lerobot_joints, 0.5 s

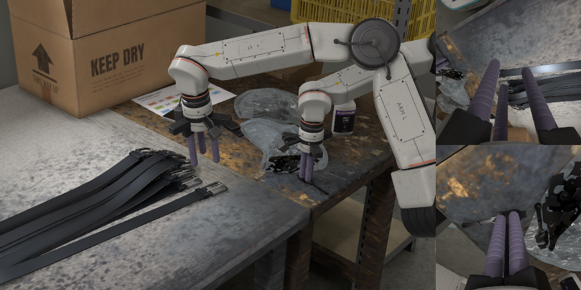R joints 113 7 67 87 89 87 -75, 568 93 13, 1 0 -100, 85 53 1, 10. L joints 148 -4 -46 86 63 -98 -19, 559 472 213, 0 -16 -99, 0 99 -16, 45. Torso joints 602. Camera -554 1341 1035, 68 -55 -49, -62 -78 2
{"right_j1.pos": 112.8, "right_j2.pos": 6.7, "right_j3.pos": 67.1, "right_j4.pos": 86.8, "right_j5.pos": 89.0, "right_j6.pos": 86.5, "right_j7.pos": -75.2, "right_grip.pos": 8, "left_j1.pos": 147.7, "left_j2.pos": -4.2, "left_j3.pos": -46.2, "left_j4.pos": 86.0, "left_j5.pos": 62.5, "left_j6.pos": -98.0, "left_j7.pos": -19.1, "left_grip.pos": 39, "t1.pos": 602.3}

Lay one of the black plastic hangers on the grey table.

{"right_j1.pos": 111.0, "right_j2.pos": -1.5, "right_j3.pos": 68.5, "right_j4.pos": 79.7, "right_j5.pos": 89.5, "right_j6.pos": 87.7, "right_j7.pos": -74.1, "right_grip.pos": 8, "left_j1.pos": 140.2, "left_j2.pos": 2.0, "left_j3.pos": -41.8, "left_j4.pos": 76.8, "left_j5.pos": 66.6, "left_j6.pos": -99.2, "left_j7.pos": -15.3, "left_grip.pos": 19, "t1.pos": 601.8}
